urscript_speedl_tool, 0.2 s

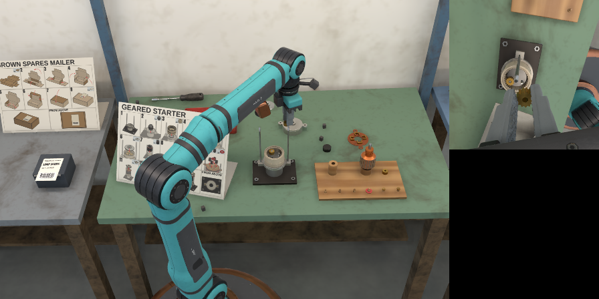R 134 1123 1334, 1 100 0, 34 0 -94, 17. Base. Camera 1391, -5 68 73, 100 7 0

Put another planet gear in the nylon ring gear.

speedl(in_tool([-0.102, -0.046, 0.190, 0.01, -0.01, -0.29]), a=5)
rq_move(255)
set_base([0.000, 0.000, 0.00])
